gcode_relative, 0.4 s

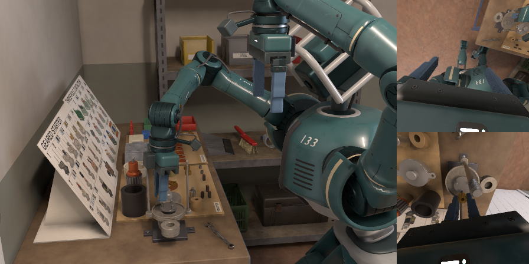R 459 -56 114, 8 3 -100, -29 96 1, 19. L 263 187 417, 0 0 -100, 0 -100 0, 110. Base. Camera 502 987 625, -13 -94 -32, -99 14 -1

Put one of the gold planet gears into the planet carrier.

T1 G91 G1 X0.3 Y-0.4 Z-3.7 A0.0 B0.0 C0.0 S11.9
